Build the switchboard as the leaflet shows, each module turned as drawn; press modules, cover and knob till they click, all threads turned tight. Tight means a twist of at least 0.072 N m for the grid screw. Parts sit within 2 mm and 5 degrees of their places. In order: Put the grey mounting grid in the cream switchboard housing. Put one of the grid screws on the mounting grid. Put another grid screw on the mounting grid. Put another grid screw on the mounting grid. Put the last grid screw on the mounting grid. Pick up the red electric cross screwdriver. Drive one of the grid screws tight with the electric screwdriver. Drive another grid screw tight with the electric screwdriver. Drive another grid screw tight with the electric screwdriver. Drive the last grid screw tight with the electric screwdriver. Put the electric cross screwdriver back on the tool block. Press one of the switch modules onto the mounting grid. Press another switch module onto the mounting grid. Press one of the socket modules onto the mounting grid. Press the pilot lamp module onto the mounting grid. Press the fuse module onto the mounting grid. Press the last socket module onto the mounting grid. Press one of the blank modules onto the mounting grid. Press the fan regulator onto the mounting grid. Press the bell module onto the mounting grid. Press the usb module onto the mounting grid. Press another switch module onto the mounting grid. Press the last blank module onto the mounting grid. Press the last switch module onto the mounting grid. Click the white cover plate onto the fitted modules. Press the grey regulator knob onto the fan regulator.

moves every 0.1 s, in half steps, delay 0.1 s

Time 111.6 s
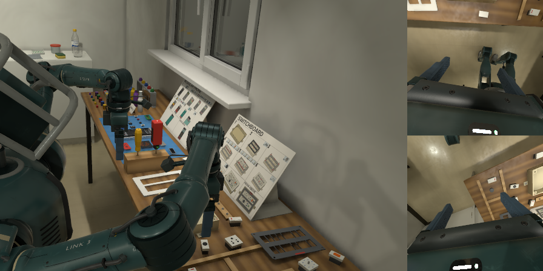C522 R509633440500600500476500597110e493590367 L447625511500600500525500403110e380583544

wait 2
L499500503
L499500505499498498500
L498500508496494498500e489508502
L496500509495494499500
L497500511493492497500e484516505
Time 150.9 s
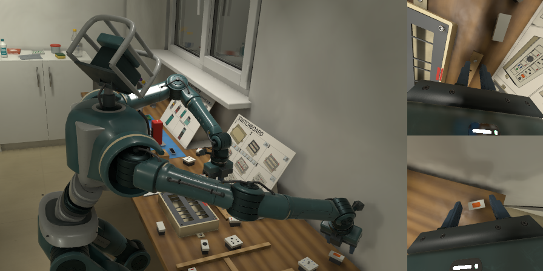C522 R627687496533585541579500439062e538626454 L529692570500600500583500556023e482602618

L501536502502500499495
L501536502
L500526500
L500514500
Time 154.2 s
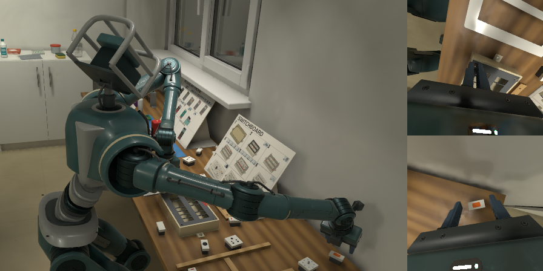C522 R627687496533585541579500439062e538626454 L478688560500600499583501556008e474586619

L503514501
L500508500
hold
hold
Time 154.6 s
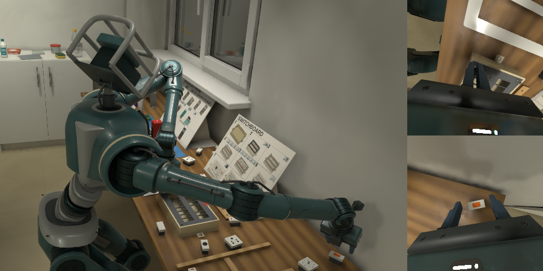C522 R627687496533585541579500439062e538626453 L479690559499600500583501556008e476588618

L501504502500500500511
hold
hold
hold
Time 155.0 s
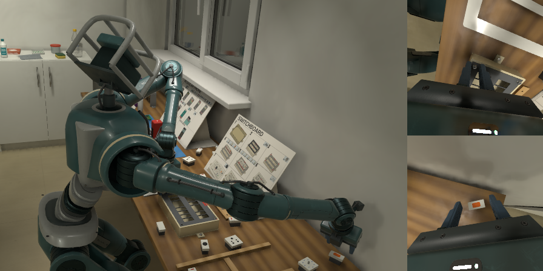C522 R627687496532585541579500439062e538626454 L479691560499600500583501556019e476589618

L500494500
L500486500e493484497
L513480499502492499500
L539482495502476499500
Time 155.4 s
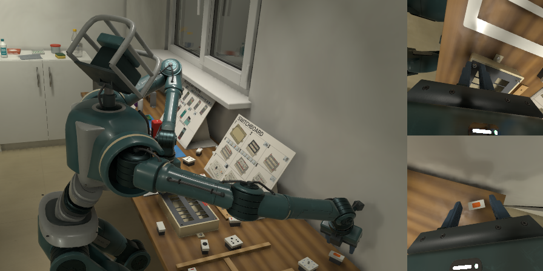C522 R627687496532585541579500439062e538626454 L479689559499600500583501556019e475587618

L561488493500462500500
L570492493500456500500
L578494493500452500503
L585496491499448498500
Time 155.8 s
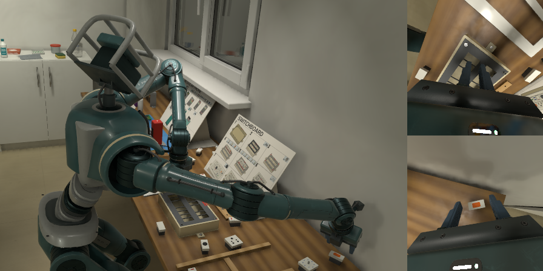C522 R627687496533585541579500439062e538626454 L493686558499600500563500578019e476587617

L593496491502444499500
L594496490502440499500
L594498490501440497500
L594500490501442497500
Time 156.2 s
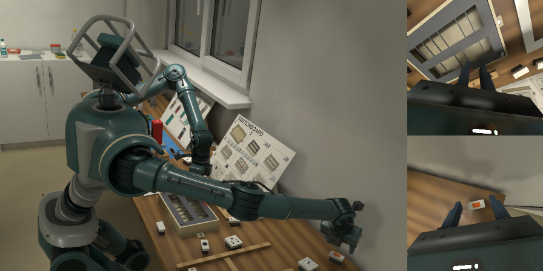C522 R627687496533585541579500439062e538626454 L513685556499600500523500597022e480590612

L593506491500444500500e527522456
L590514490499444498503e528530453
L572522492501456497500
L540528497501476497500
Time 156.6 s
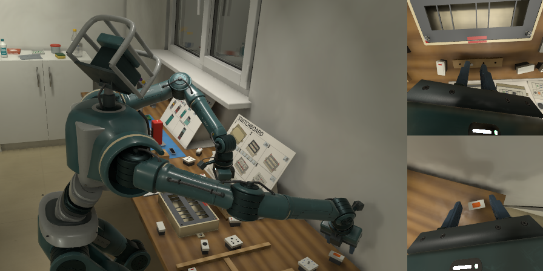C522 R627687496533585541579500439062e538626453 L534688553499600500477500597025e488598601

L516524500501490497500
L505512501
hold
hold
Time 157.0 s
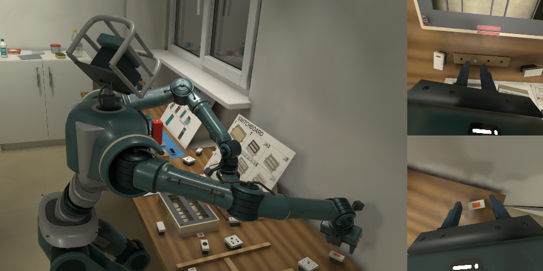C522 R627687496533585541579500439062e538626453 L537691553500600500472500596025e489601600

L500500500
L500510500500500500496
L499530498501502502500
L497538499501502502496
L497532499
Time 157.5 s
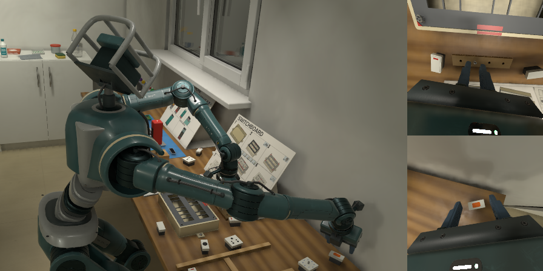C522 R627687496533585541579500439062e538626453 L536696553499600500473500596018e489603599

L500520500e503520505
hold
hold
hold
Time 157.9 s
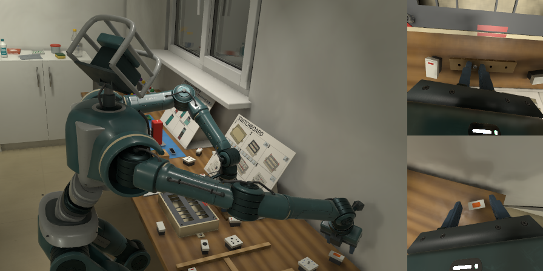C522 R627687496532585541579500439062e538626454 L536699553500600500473499596018e490607599

L500500500500500500482
hold
hold
hold
hold
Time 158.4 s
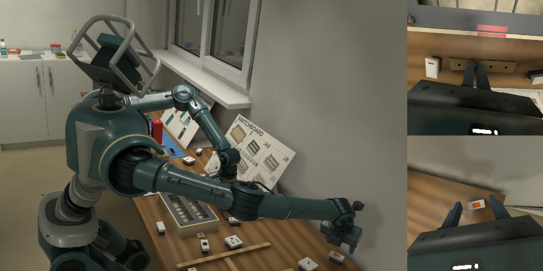C522 R627687496532585541579500439062e538626454 L536699553500600500473499596008e490607599

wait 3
L500490500
L499478498
L493460492
L486448485
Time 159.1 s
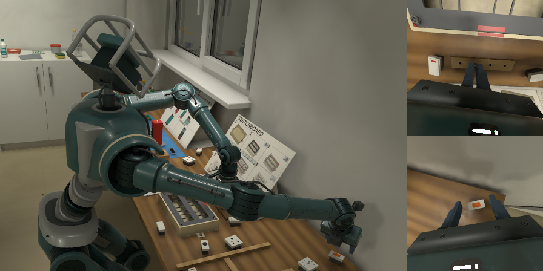C522 R627687496532585541579500439062e538626454 L536696553500600500473500596008e490605600

L475452473
L462462460
L453474449500500500500
L446484441
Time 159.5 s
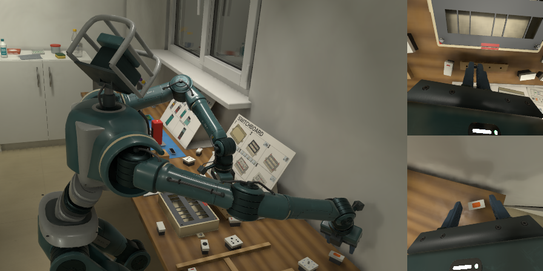C522 R627687496532585541579500439062e538626454 L529686546500600500473500596008e488597599

L440492436
L437496430
L435500431
L435500431497500499500
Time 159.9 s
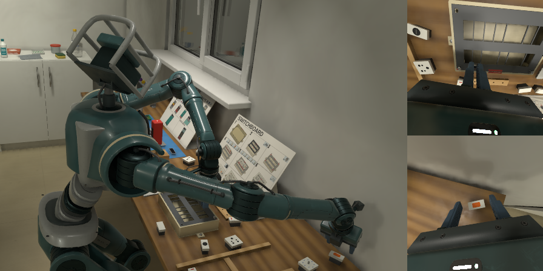C522 R627687496532585541579500439062e538626454 L516684531500600500473500596008e487592591

L437500430e503500458
L439502434e509518464
L454506451e512528477
L473508470e507520484
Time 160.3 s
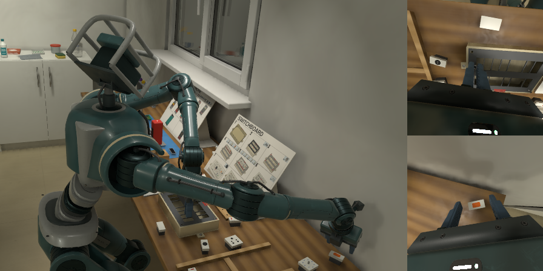C522 R627687496532585541579500439062e538626454 L502685516501600499473501596008e488592582

L487504487e503508489
Le501502497
L500500500
hold
L500502500
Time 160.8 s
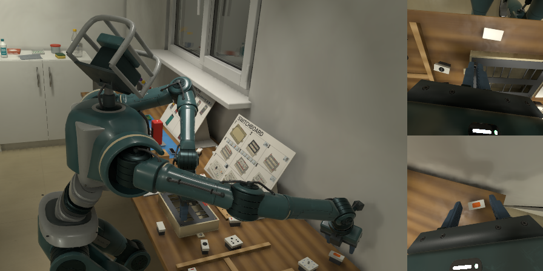C522 R627687496532585541579500439062e538626454 L500685513500600499473501596008e489594580

L500510500e504512500
L499518498503498501500e508522498
L499520498e508524498
L499516498e507524500
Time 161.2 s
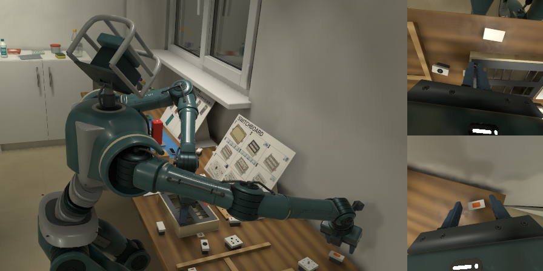C522 R627687496532585541579500439062e538626453 L499688513500600500472500596008e490597579

L499512498e506520506
L500510500e505518504
L500506500e503512505
Le501504502
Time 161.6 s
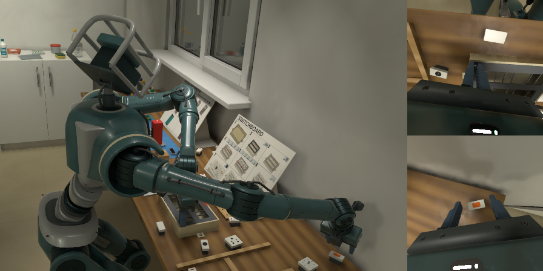C522 R627687496533585541579500439062e538626454 L499690513500600500472500596008e491602580

hold
hold
L500502500500500500510
hold
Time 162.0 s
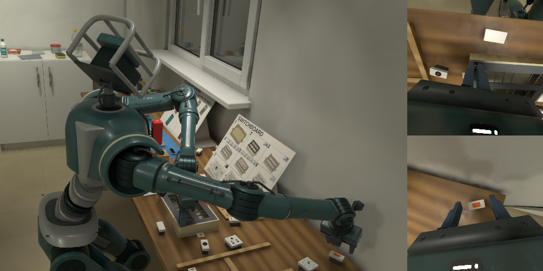C522 R627687496533585541579500439062e538626454 L499690513500600500472500596008e491602580

hold
hold
L500496500
L500486500
L495472510
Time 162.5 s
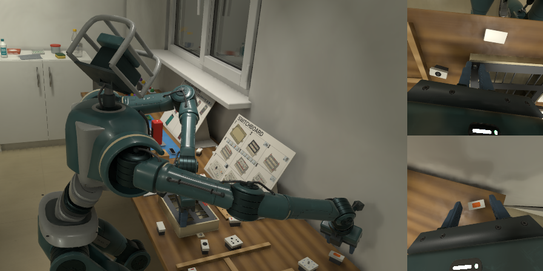C522 R627687496532585541579500439062e538626454 L499690513500600500472500596018e491602580

L485458525
L475450540
L467448555
L465446566500496500504
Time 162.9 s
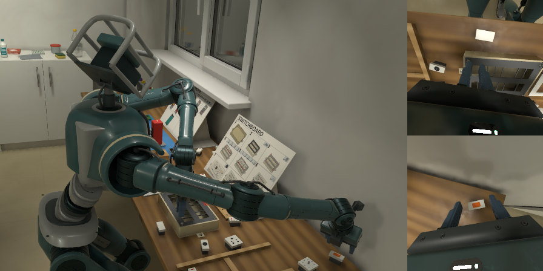C522 R627687496532585541579500439062e538626454 L496682518500600500472500596018e489596587

L466442572498488501500
L471442576498480501510
L476442577497472499500
L482442579496466500508
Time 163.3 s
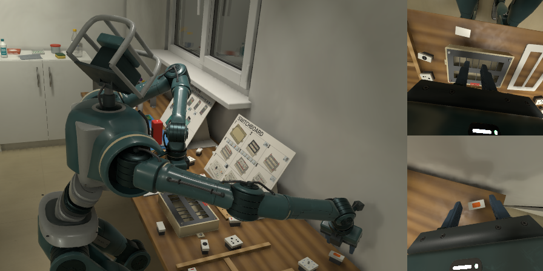C522 R627687496532585541579500439062e538626454 L488668536501600499462502592029e478584609

L485442579494462501500
L487444580493458500510
L490444581493454500500
L490446581494454501510
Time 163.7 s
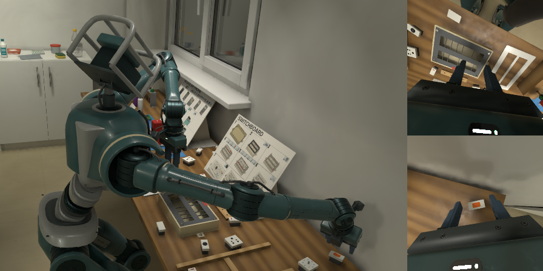C522 R627687496532585541579500439062e538626454 L486656552503600494439506579046e466581625

L489448583494454501500
L486454585492452502507
L483462587490452503500
L480468591492454502505
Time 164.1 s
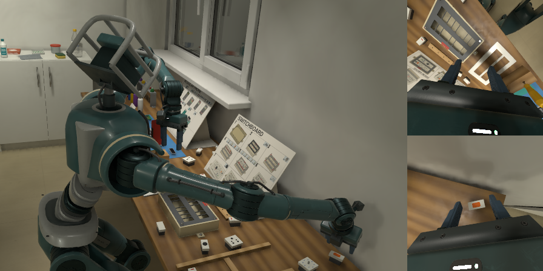C522 R627687496532585541579500439062e538626454 L482644573505599489413510548063e438583645

L478476592493456504500
L474486593491456505500e398546536
L471494595491458505500e398556529
L468500594491460505500e405564520
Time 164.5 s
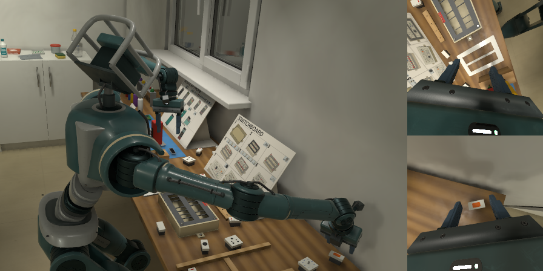C522 R627687496532585541579500439062e538626454 L478639591507599485403510520068e420591653

L468506594492462507500
L465510593494462506503
L463512594494464506500
L465512593492464507500
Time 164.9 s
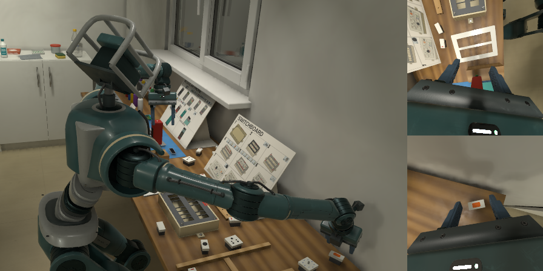C522 R627687496532585541579500439062e538626454 L470640612509598481401507490071e400606656

L467512592492464507500
L471510580494468506500
L478508560496478505500
L487506536498486504500
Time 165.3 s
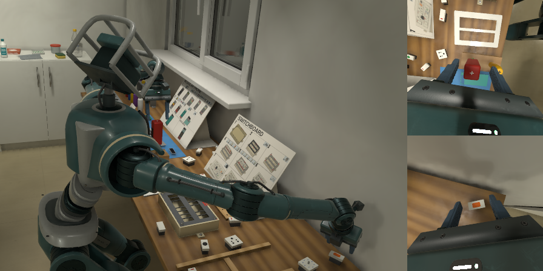C522 R627687496532585541579500439062e538626454 L463642631511597477407502464071e388619653

L495502515
hold
hold
L502520503
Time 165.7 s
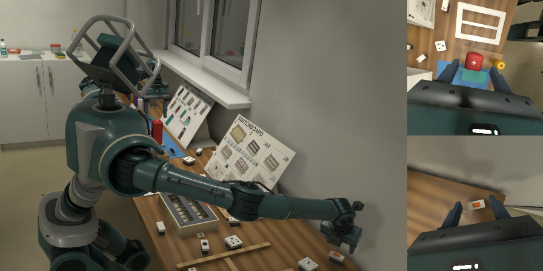C522 R627687496532585541579500439062e538626454 L461643636511597476409500459071e386621653

L502540503502498499500
L503552498
L505556492500498500497
L507556489
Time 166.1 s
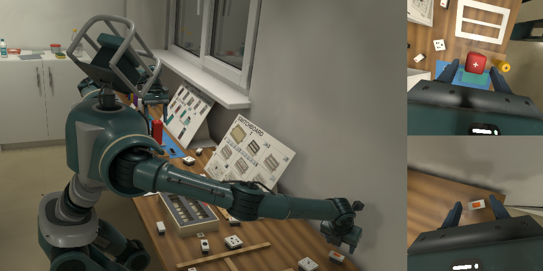C522 R627687496533585541579500439062e538626454 L461651636511597477409500458071e384623652

L506552487500500500490
L503540489
L503528493
L502514496
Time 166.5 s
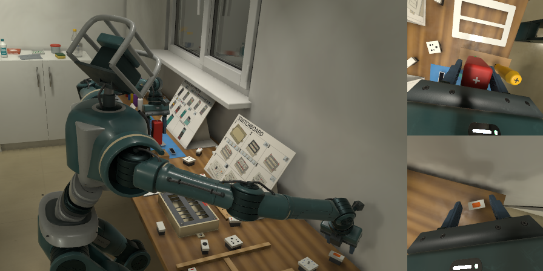C522 R627687496533585541579500439062e538626454 L462663633511597477409500457058e383624651

hold
L500500500
L500500500500500500467
hold
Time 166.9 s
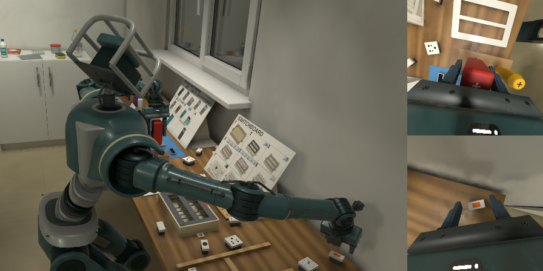C522 R627687496533585541579500439062e538626454 L463664633511597477410500457058e383624651

hold
hold
hold
hold
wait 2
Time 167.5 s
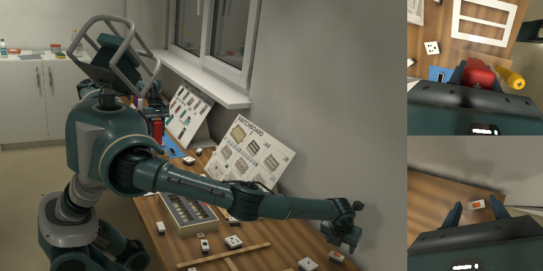C522 R627687496532585541579500439062e538626454 L463664633511597477410500457042e383624651

L500478500
L501452502
L501434502
L500424500
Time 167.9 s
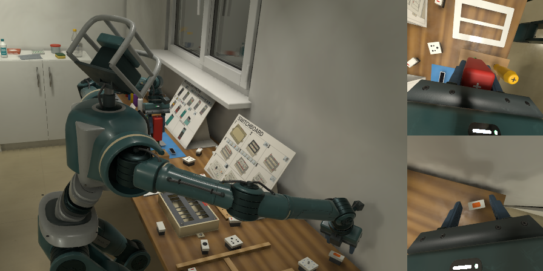C522 R627687496532585541579500439062e538626454 L463657633511597477410500457042e384623652

L502420499
L506424494500502500500
L516436476501510502500
L526450458503516501500e546448510
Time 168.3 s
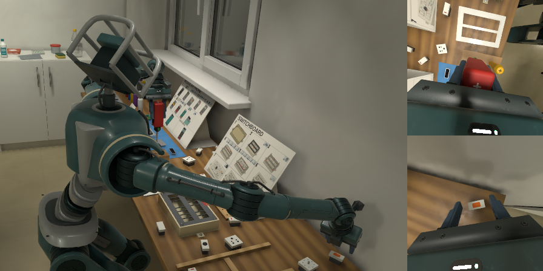C522 R627687496533585541579500439062e538626454 L464640632511597477409500459042e388618654

L537472445502520499500e546444507
L543488437500522500500
L549504426500526500500
L552514420500530500500
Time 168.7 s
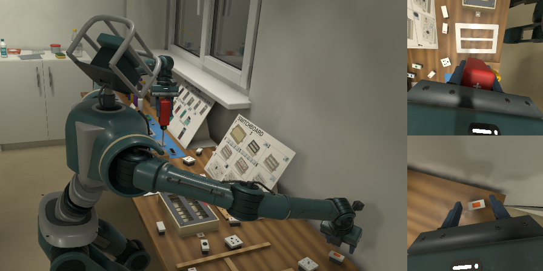C522 R627687496533585541579500439062e538626453 L473635619506597477403500474042e400606656

L555518418500532500500
L555518418500530500500e592448487
L555518418498530501500e595454480
L555520418497530499500e601468474
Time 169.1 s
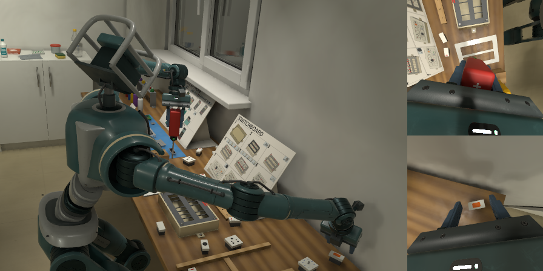C522 R627687496533585541579500439062e538626454 L486640598499597477400499501042e424592653

L557520417497530499500e603476469
L557518417497530499500e602480460
L555520418497530499500e599488455
L554520423496528498500e592498454
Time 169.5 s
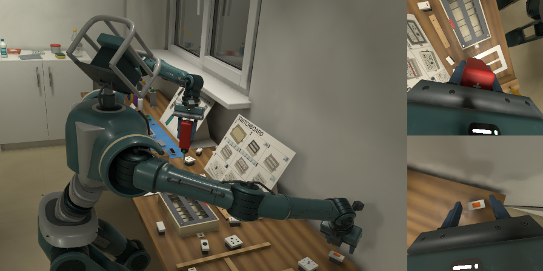C522 R627687496533585541579500439062e538626454 L497644582494597476402499521042e442588647

L542520442496522498500e569504463
L525518464497514499500
L511510484
hold
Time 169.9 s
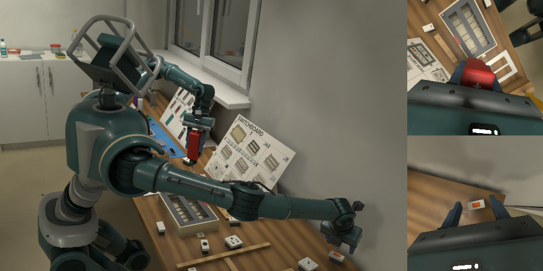C522 R627687496532585541579500439062e538626454 L505648571490597476406499535042e457588638

hold
hold
L501502502
L503506501
L504508502
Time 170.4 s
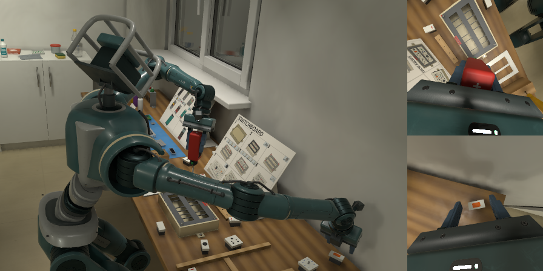C522 R627687496532585541579500439062e538626454 L505649570491597476406500535042e458589638

L502508503502502499500
L502508503
L501508502
L500508500
